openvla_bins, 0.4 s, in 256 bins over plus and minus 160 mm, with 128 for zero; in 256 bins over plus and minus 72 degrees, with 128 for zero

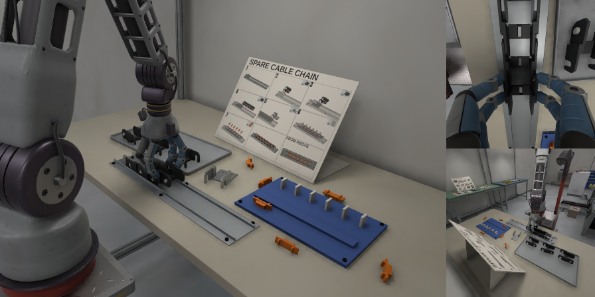R -159 48 953, -2 91 41, 70 -28 65, 50, tips 18 -33 146, 18 33 146, -18 33 146, -18 -33 146. Base. Camera 1341, 3 -91 -42

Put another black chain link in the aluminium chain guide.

128 135 132 128 128 128 71 128 128 128 128 128 128 128 128 128 128 128 128 128 128 128
